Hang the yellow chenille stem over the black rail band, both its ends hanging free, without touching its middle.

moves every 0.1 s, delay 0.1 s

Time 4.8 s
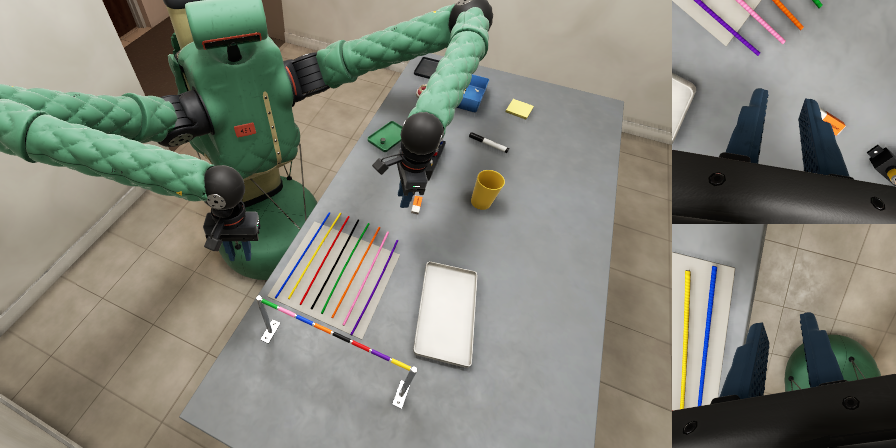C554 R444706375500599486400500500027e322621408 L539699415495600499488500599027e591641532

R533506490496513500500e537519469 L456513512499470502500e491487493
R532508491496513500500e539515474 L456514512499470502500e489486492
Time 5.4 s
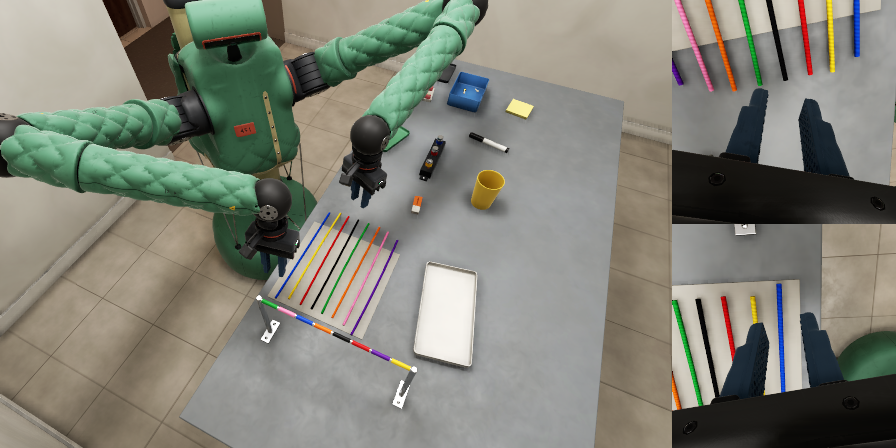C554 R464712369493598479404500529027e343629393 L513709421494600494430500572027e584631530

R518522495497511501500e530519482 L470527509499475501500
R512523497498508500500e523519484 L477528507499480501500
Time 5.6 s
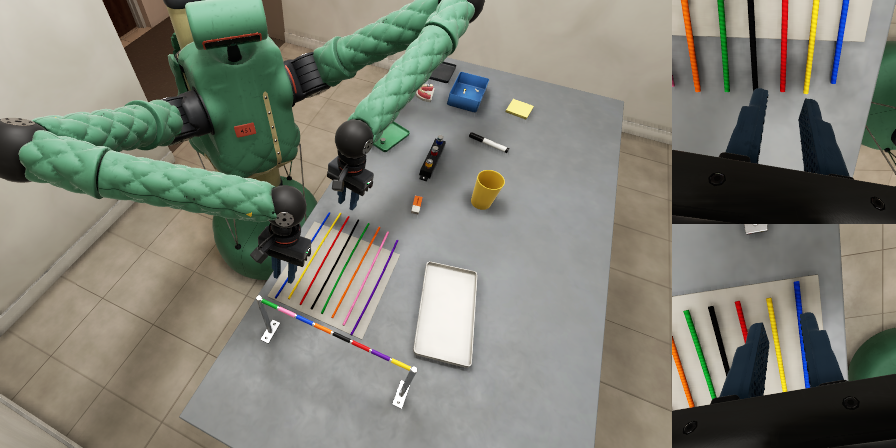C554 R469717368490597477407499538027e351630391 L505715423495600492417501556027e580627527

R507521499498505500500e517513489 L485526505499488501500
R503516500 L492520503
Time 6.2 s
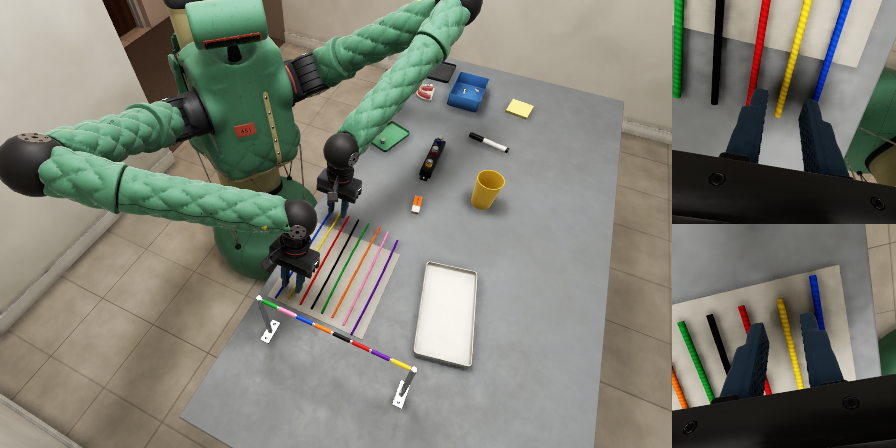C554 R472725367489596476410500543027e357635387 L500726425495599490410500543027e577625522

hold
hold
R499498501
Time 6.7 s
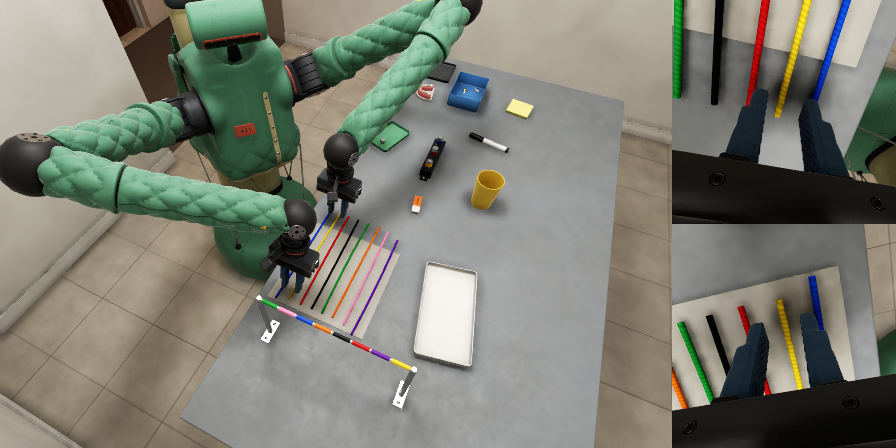C554 R471725367489596476410500543027e357635387 L500726425495599490410500544027e577625522

hold
hold
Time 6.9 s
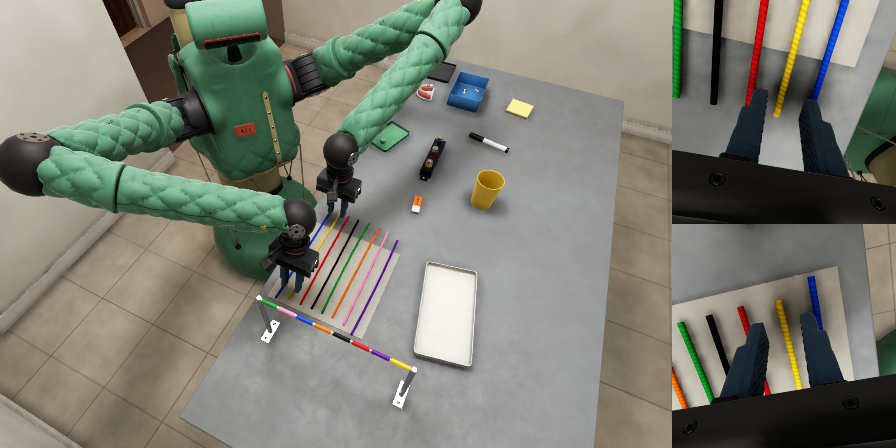C554 R471725367489596476410500543027e357635387 L500726425495599490410500544027e577625522

hold
R500500501500500500492 L500500500500500500492
R500502500 L500502500
R499504499 L501504499
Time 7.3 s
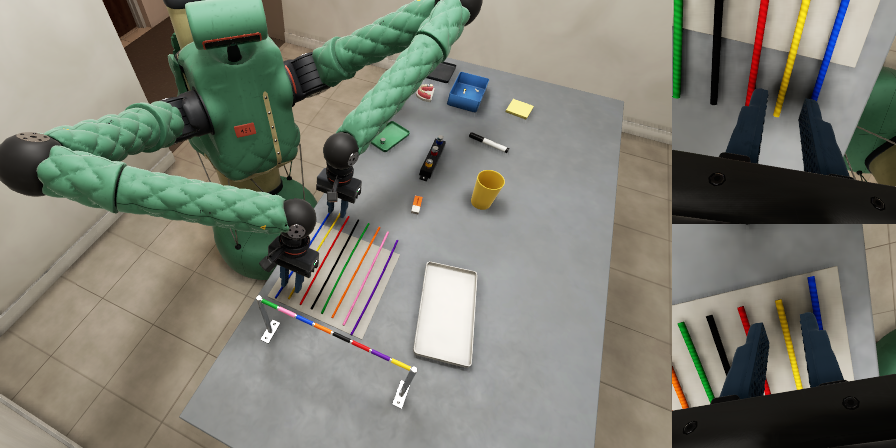C554 R471725367489596476410500543027e357635387 L500726425495599490410500544027e577625521

R499504499500501500500 L501504499
R500504500 L501504499500501500500
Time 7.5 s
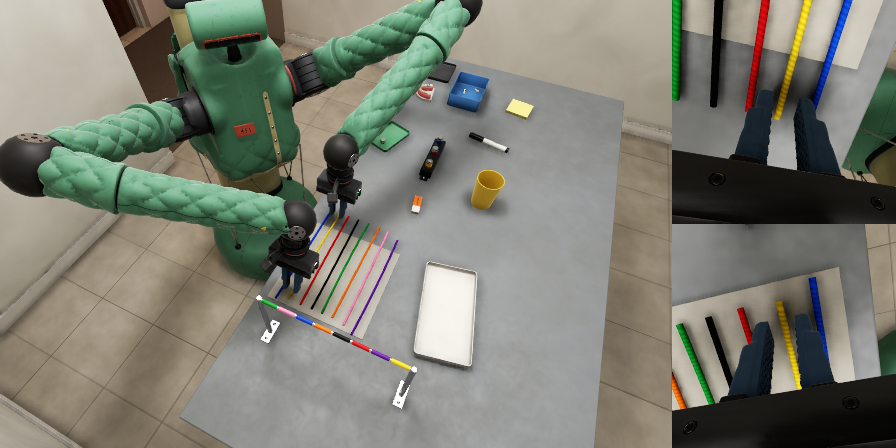C554 R471726366489596476410500543019e357636387 L500726424495599490410500544019e577625521

R500504500 L500504500
R500504501 L500505500
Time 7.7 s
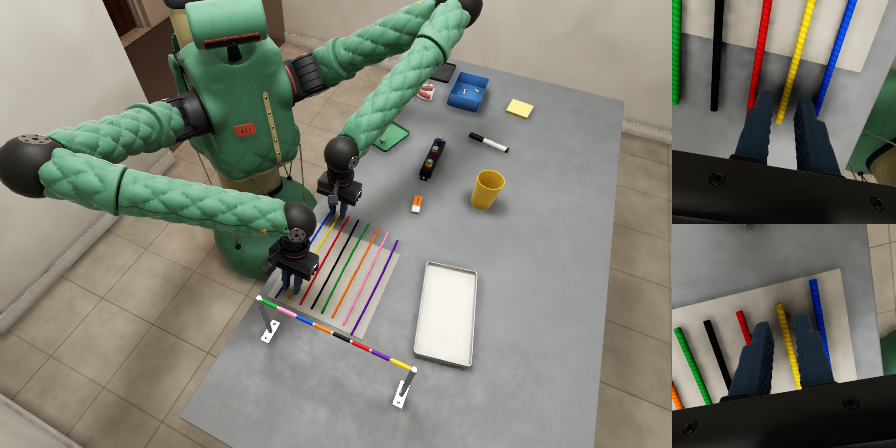C554 R471727366488596477410500544019e357636386 L500728424495599490410500544019e577626520

R500504501 L500504500
R500504501 L500504501
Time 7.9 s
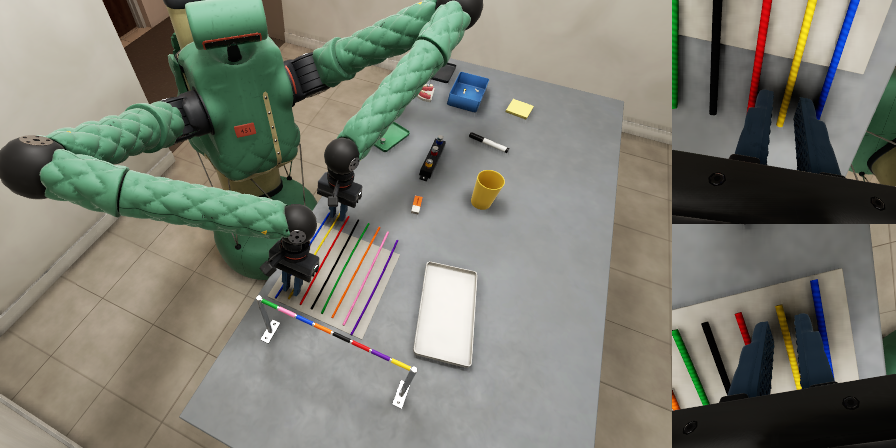C554 R471728366488596476410500544019e358636386 L500729424495599490410500544019e577627520

R500504501 L499505501
R500504501 L499505501
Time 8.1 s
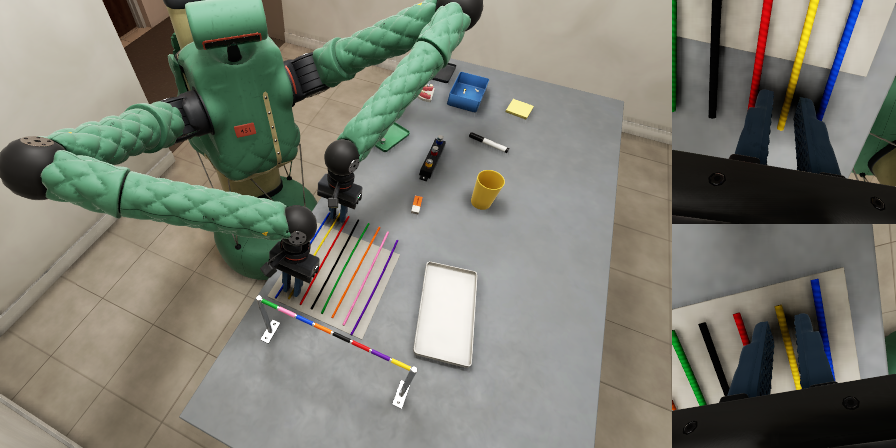C554 R471730366488596476410500544019e358637386 L500730424495599490410500544019e577627519

R499505501 L500505501
R500499501 L500499501
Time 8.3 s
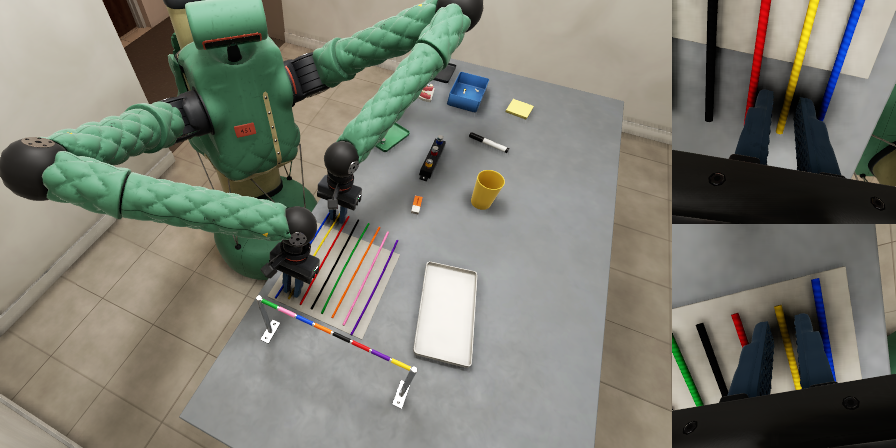C554 R471731366488596476410500544019e358637386 L500732424495599490410500544019e577627518

hold
hold
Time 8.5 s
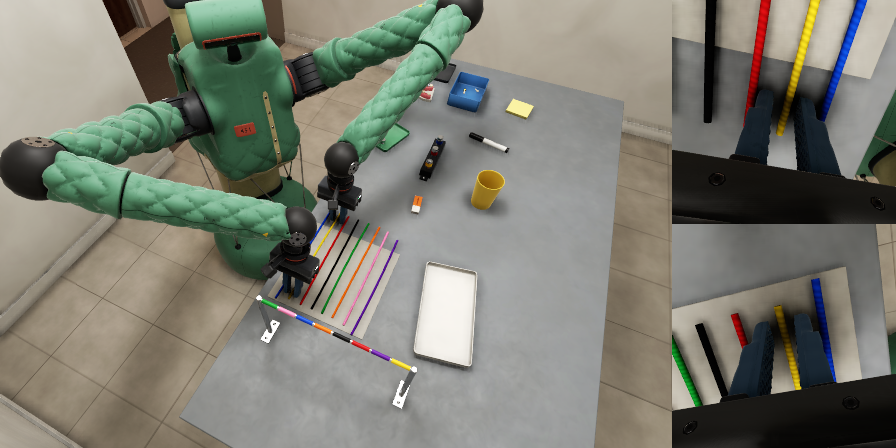C554 R471731366488596476410500544019e358637386 L500732424495599490410500544019e577628518

hold
hold
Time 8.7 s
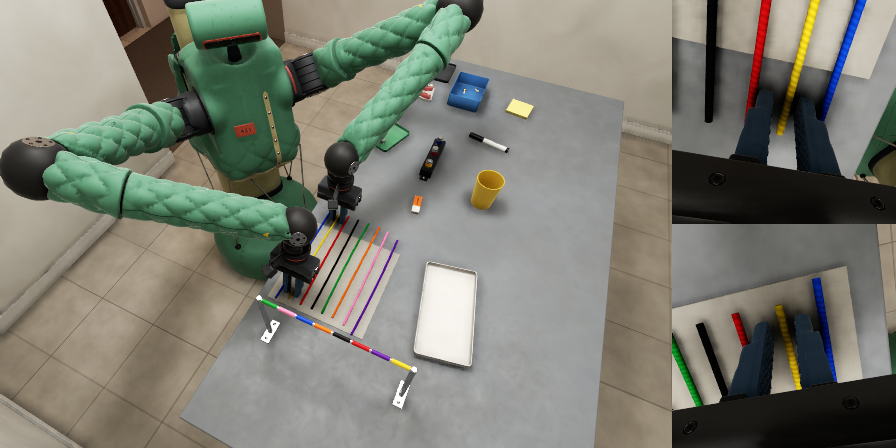C554 R472731366488596476410500544019e358637386 L500732424495599490410500544019e577628518

hold
R499499501500500500494 L500498501500500500494
hold
R499498500
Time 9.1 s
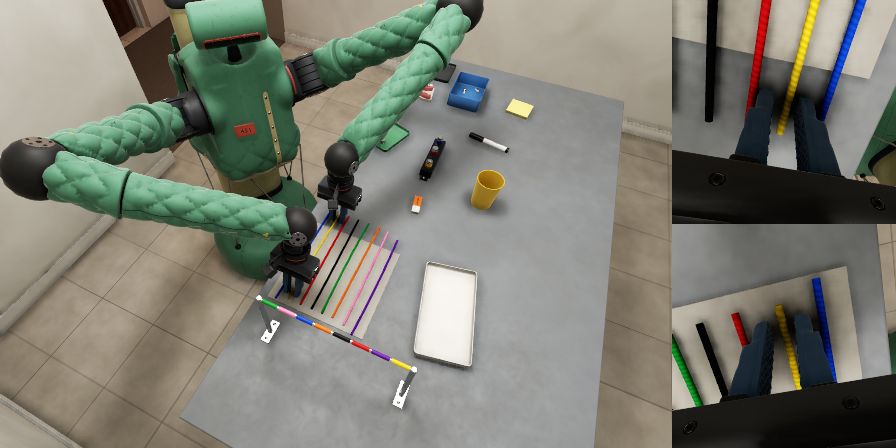C554 R472731366488596476410500544019e358637386 L500732424495599490410500544019e577628518

hold
R499498501500500500487 L500499501500500500487
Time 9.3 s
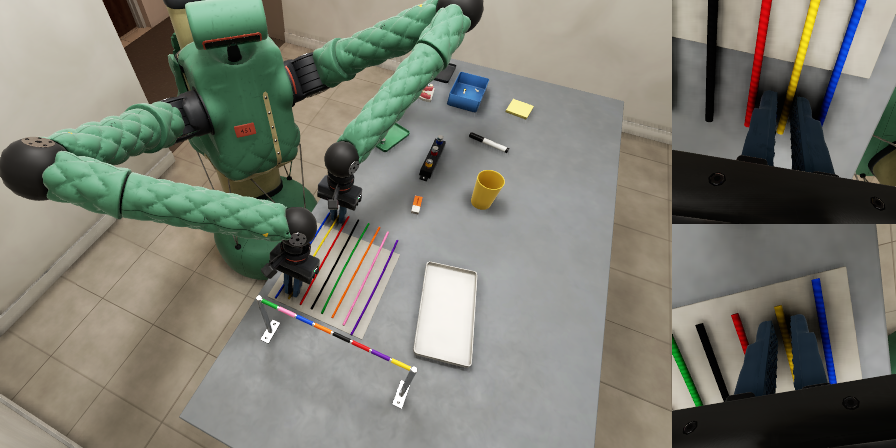C554 R471731366488597477410500544013e358637386 L500732424495599490410500544013e577628518

hold
hold
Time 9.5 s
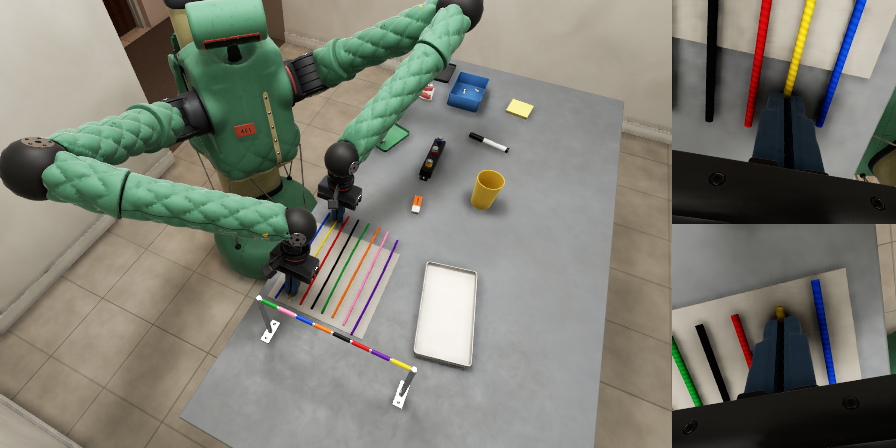C554 R471731366488597477410500544003e358637386 L500732424495599491410500544003e577628518

R501491500 L500491500
R502479499 L501478500
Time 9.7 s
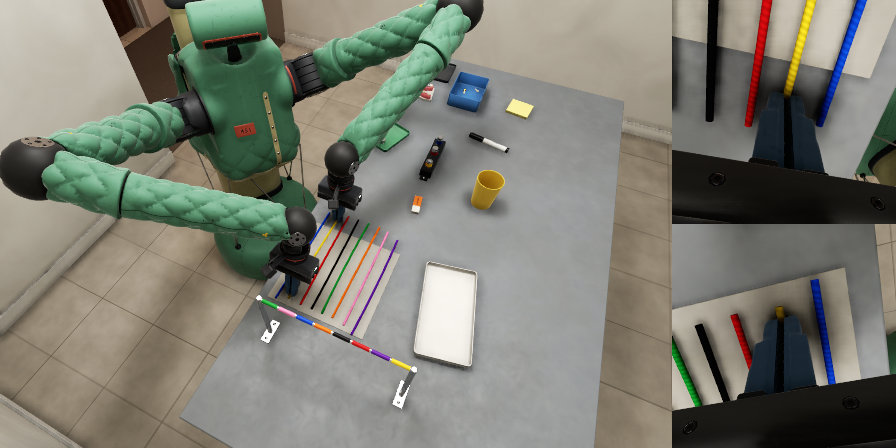C554 R471731366488597477410500544003e358637386 L500731424495599491410500544003e577628519

R505464497498500496500 L504464497498500496500
R509454494495500491500e489493506 L509454494495500491500e485477510
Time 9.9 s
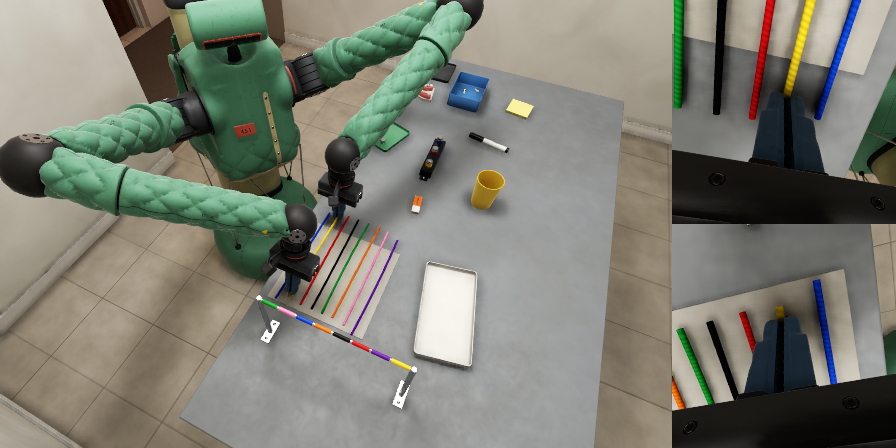C554 R472727365488597477410500544003e358635387 L500728423495599491410500544003e578627520

R513448489494500487500e488495505 L513449489494499487500e479471510
R517451486494499487500e492497503 L517450486493499486500e480474508
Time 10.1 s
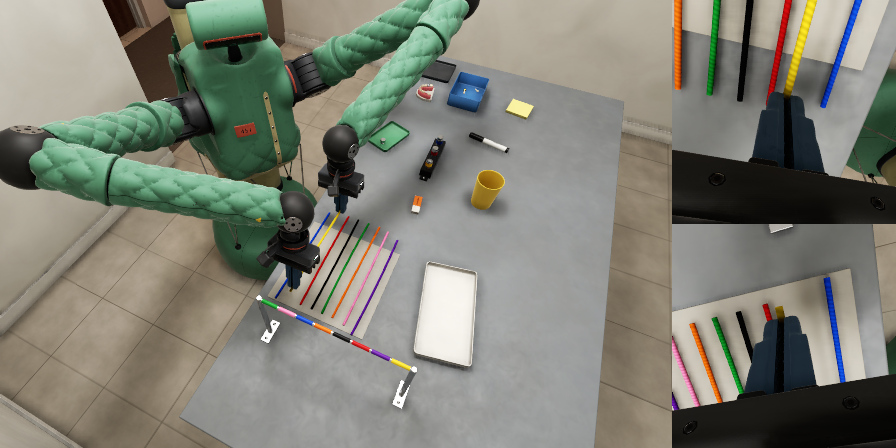C554 R474715364496596473411509544003e354633389 L503716422503599486411509544003e575622523

R523452481493499486500e498496503 L522452482493500486500e481478506
R526454480493500486500e502497501 L526453480493500486500e482480505
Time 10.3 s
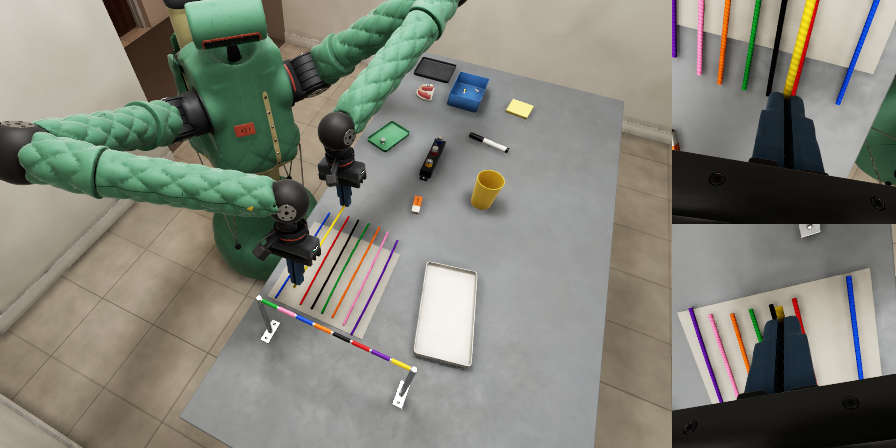C554 R478705360506595469412520543003e352631390 L507706418513597481412520543003e570616526

R528454478493500486500e505499500 L527455479493499486500e482483502
R529456478493499486500e508500499 L528456478493499486500e483485500
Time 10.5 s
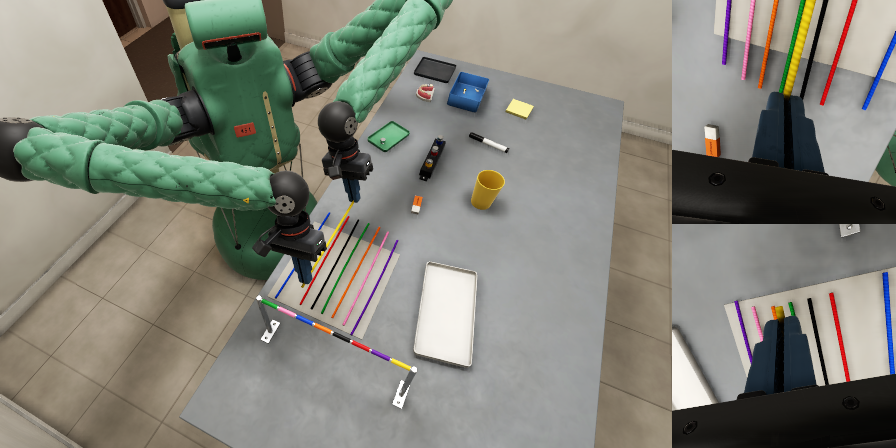C554 R484696356515592464414530542003e351630391 L513696414523595477414531542003e567611529

R527461479493499487500e510501498 L527460479494500487500e487489497
R525466481494500488500e511501497 L524466481494500488500e499501492
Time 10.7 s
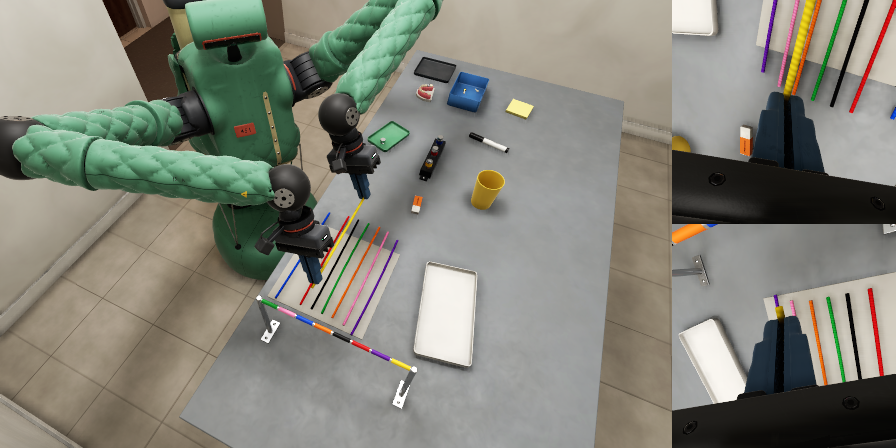C554 R490687351524588460418540540003e352629392 L518688409532591473418541539003e563607530

R518477487495500492500e510503497 L517478487496500492500e507510489
Re507504497 L509490495498500496500e507510491
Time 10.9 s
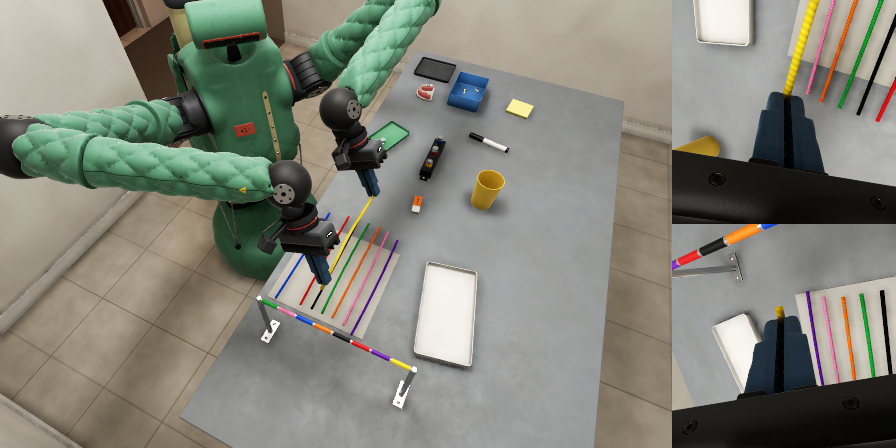C554 R495681347531585457421548538003e353629392 L523681405539587470421548538003e562606530

R502497500499500499500
hold
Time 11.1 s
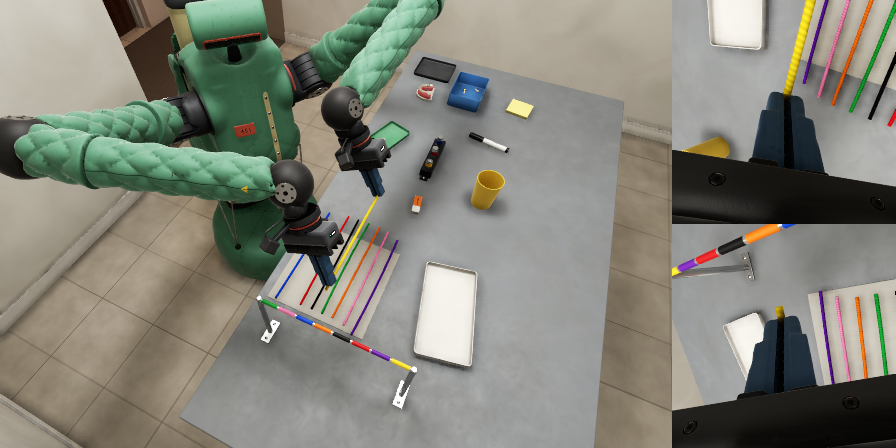C554 R496680346532584455422550537003e354629392 L524680404540586469422550538003e563608529

hold
hold
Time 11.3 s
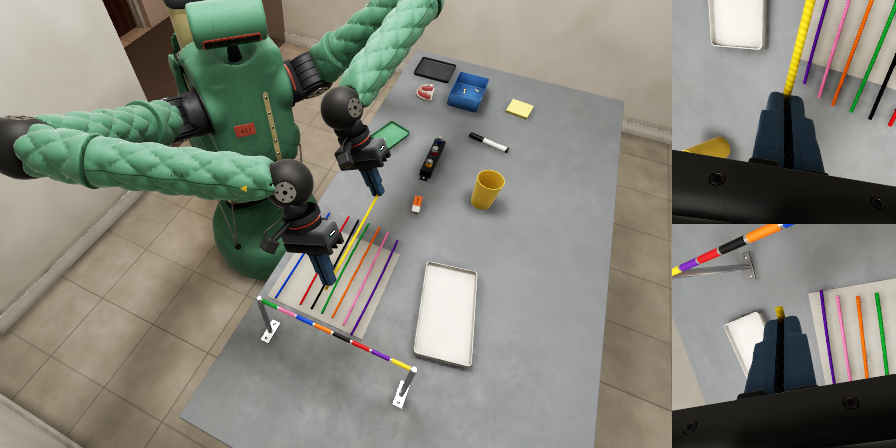C554 R496679346532584456422550537003e353629392 L524680404540586469422550538003e563608529

R498499489 L498499489
R497498476 L497498476
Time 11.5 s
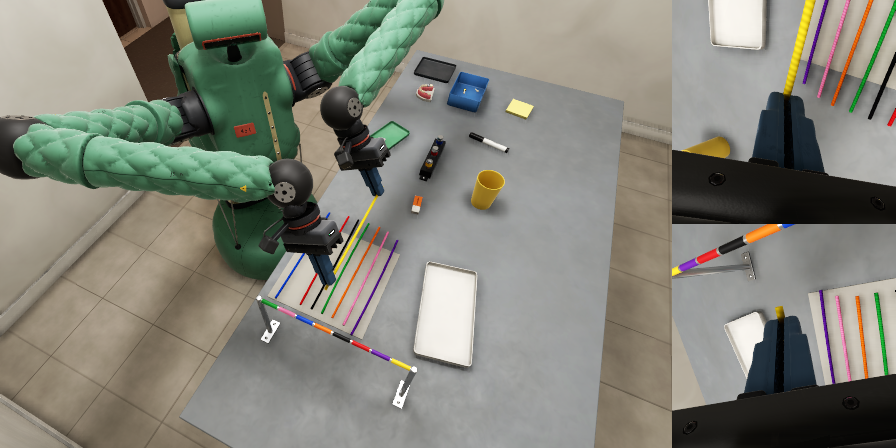C554 R496679346532584456422550537003e353629392 L524680404540586469422550538003e563608529

R495498462 L495498462
R494498455 L494498455e484505456
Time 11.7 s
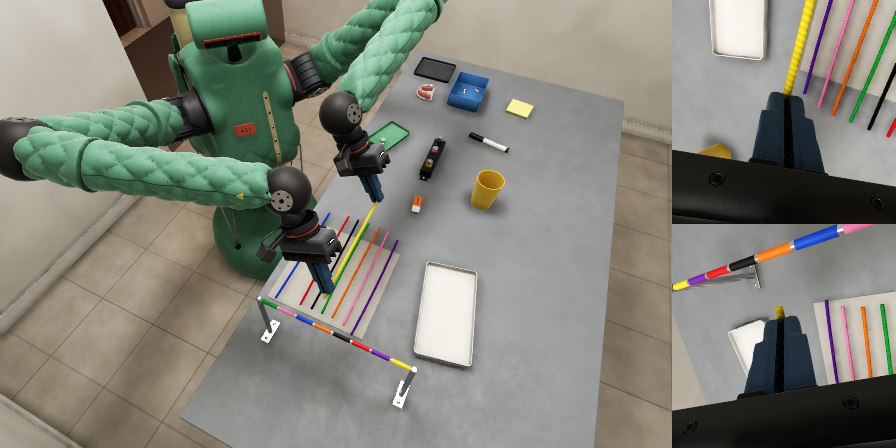C554 R495679339532584456422550537003e354630391 L523680397540586469422550538003e562608525

R492496449 L492497449e480506451
R492496449 L492496449e479509451
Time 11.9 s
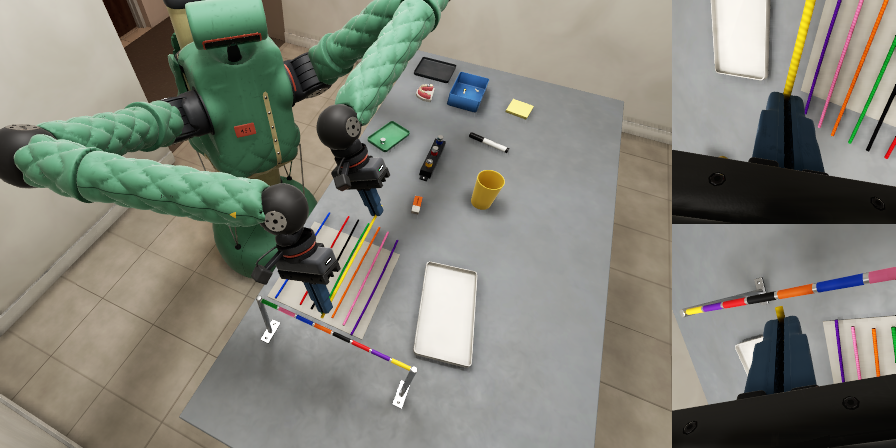C554 R494679329532584456422550538003e354632389 L522680387540586470422550538003e559609517

R492497449 L492496449
R493498450 L493498450
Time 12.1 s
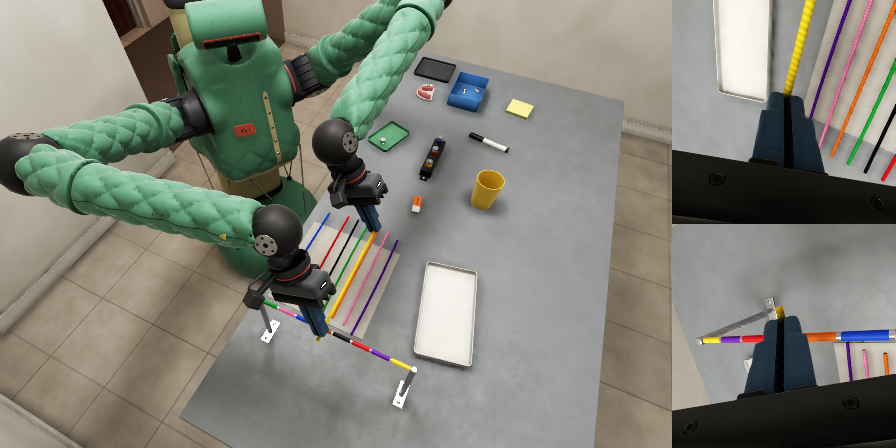C554 R492679317532584456422550538003e355635387 L520679375540586470422550538003e554610507

R492500450e518521486 L493501450
R492504452e518524485 L493505452
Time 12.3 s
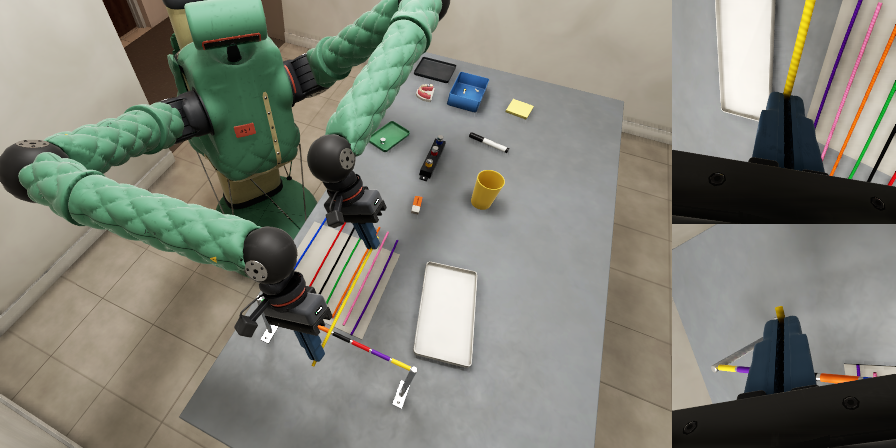C554 R490679306532584456422550537003e358637385 L519679364540586470422550538003e550612498

R492513462 L493513462
R495520476 L495521476498500500500
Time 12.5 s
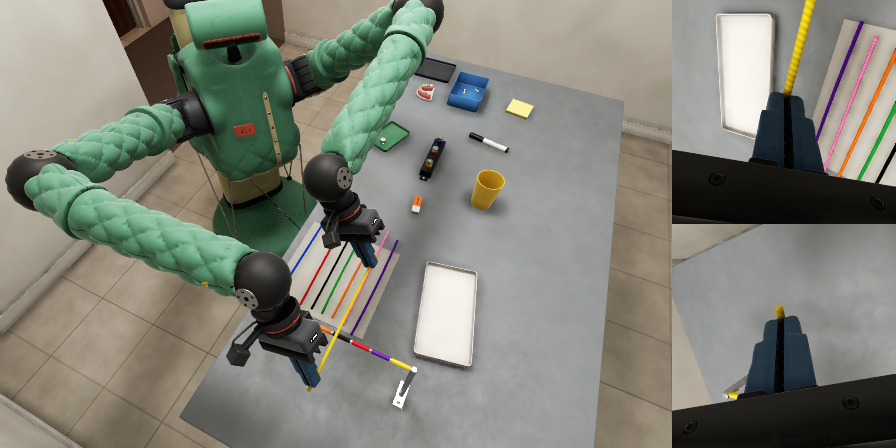C554 R489681296532584456422550538003e360642383 L517681354540586470422550538003e545615490

R498519490502500498500 L497519490495500502500
R500514499506500497500 L500514498492500504500
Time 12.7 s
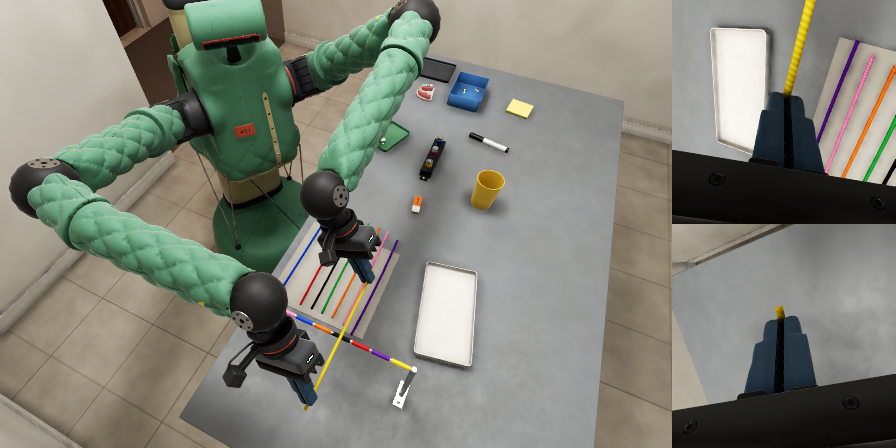C554 R488686291533584456422550538003e361644381 L516687350540586468422550537003e543618484

R501513504510500495500 L500513500488500505500
R502517505512500494500 L500517498485500507500e516511503
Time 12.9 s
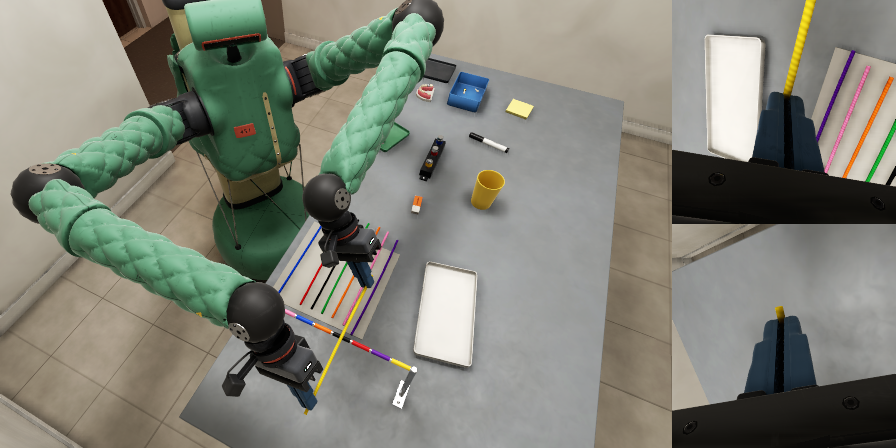C554 R488689291535585461423550540003e360647380 L516689349537585463420550534003e545619485

R502520505514500494500 L498520496484500508500
R503521507514500493500 L497520495483500508500
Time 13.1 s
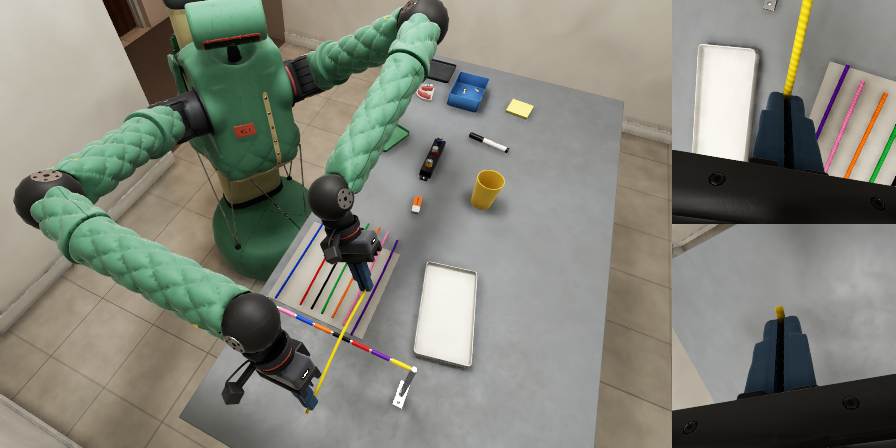C554 R488693292539587469426549545003e360651378 L516693349533582453418549528003e549620487

R504521509514500493500 L496520494482500509500
R504520510514500493500e506523491 L496519492482501509500
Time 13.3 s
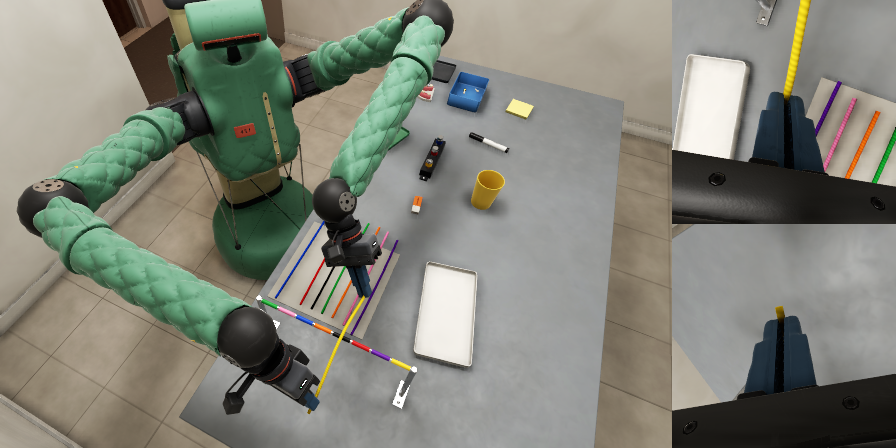C554 R489698293543588478428548550003e360655377 L515698347529577443415548522003e552622489

R505518513514500493500e508516493 L495518490483501508500
R506518515514500493500e508513494 L494518489483500508500
